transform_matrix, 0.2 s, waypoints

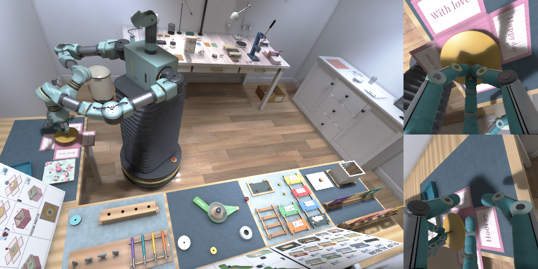R 514 -215 108, 77 0 -64, -64 0 -77, 37, tips 0 -27 147, 23 13 146, -23 13 146. L 557 -70 86, 0 1 -100, 88 -47 0, 1, tips 0 9 146, 8 -4 146, -7 -4 146. Base. Camera 789 839 987, -62 -31 -72, -61 77 19
right matrix: -0.002 -0.638 0.770 0.514 -1.000 0.002 -0.001 -0.215 -0.001 -0.770 -0.638 0.108; gripper: 0.037; thumb: 0.000 -0.027 0.147; index: 0.023 0.013 0.146; middle: -0.023 0.013 0.146
left matrix: 0.474 0.881 0.003 0.557 0.881 -0.474 0.005 -0.070 0.006 0.000 -1.000 0.086; gripper: 0.001; thumb: 0.000 0.009 0.146; index: 0.008 -0.004 0.146; middle: -0.007 -0.004 0.146
base: 0.000 0.000 0.000

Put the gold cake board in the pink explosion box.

right matrix: -0.002 -0.638 0.770 0.514 -1.000 0.001 -0.002 -0.215 0.001 -0.770 -0.638 0.108; thumb: 0.000 -0.027 0.146; index: 0.024 0.013 0.146
left matrix: 0.460 0.888 0.003 0.557 0.888 -0.460 0.006 -0.070 0.006 0.000 -1.000 0.061; gripper: 0.000; thumb: 0.000 0.000 0.142; index: -0.003 0.003 0.140; middle: 0.002 0.002 0.140
